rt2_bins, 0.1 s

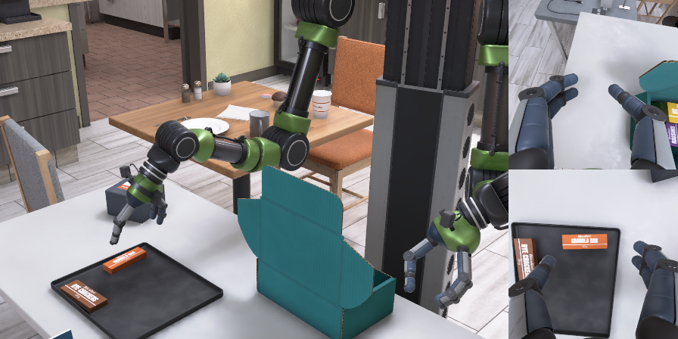R 582 -438 101, -3 -34 -94, -99 10 0, 114, tips 0 -66 145, 12 65 146, -12 65 146. L 601 247 179, 71 -14 -69, -19 -98 0, 44, tips 0 31 145, 12 -30 147, -12 -30 147. Base. Camera 1557 489 825, -78 -48 -40, -52 85 -1

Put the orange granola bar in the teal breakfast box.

0 128 127 127 128 128 128 24 128 128 128 128 128 128 128 128 128 128 128 128 128 128 128 165 128 128 128 128 128 128 128 128 128 128 128 128
